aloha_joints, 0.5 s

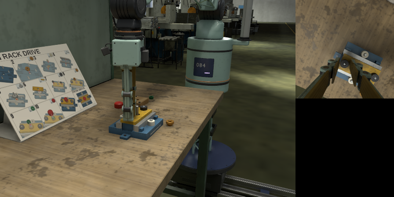R joints 1 68 53 0 59 71, 1076 -25 83, 0 0 -100, -95 -31 0, 36. Torso joints 235. Base. Camera 1849 387 401, -87 -39 -30, -41 91 1
[0.024, 1.189, 0.920, -0.001, 1.035, 1.235, 0.20, 0.235, 0.000, 0.000, 0.000]

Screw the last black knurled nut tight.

[0.024, 1.188, 0.923, -0.002, 1.031, 0.431, 0.20, 0.235, 0.000, 0.000, 0.000]
